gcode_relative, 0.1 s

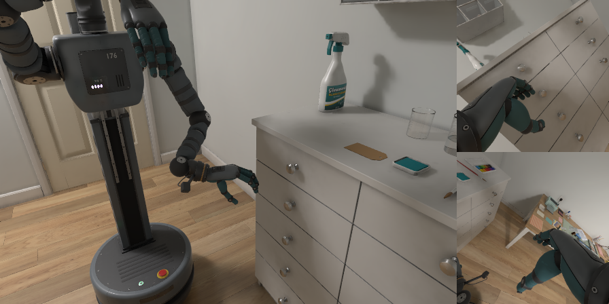R 445 65 1096, 0 0 -100, 100 0 0, 96, tips 15 -12 123, 21 106 124, 4 106 125, -13 107 122, -28 104 102. L 414 292 672, 29 50 -82, -41 -71 -58, 62, tips 15 -8 124, 21 -85 126, 4 -86 125, -12 -86 121, -27 -89 109. Camera 1058 -113 1196, -79 43 -44, 50 87 -3

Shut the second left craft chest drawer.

M2
